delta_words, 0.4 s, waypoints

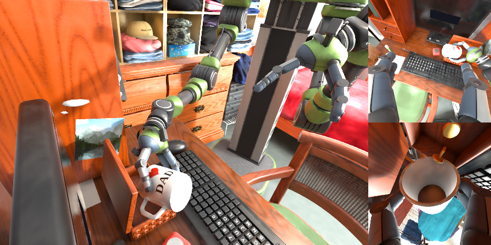R -28 392 309, 28 48 -83, 60 59 54, 77, tips 0 -46 145, 12 48 147, -12 49 147. L 233 158 349, -52 62 -59, -75 0 67, 126, tips 0 75 145, 12 -74 147, -12 -74 147. Camera 510, 4 56 83, 100 -7 0

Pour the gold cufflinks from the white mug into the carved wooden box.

R left 5 up 2 away 3 tipnear 3 cw 2 tipright 5 close 14t500523497i500480499m500479499 L right 0 tipaway 0
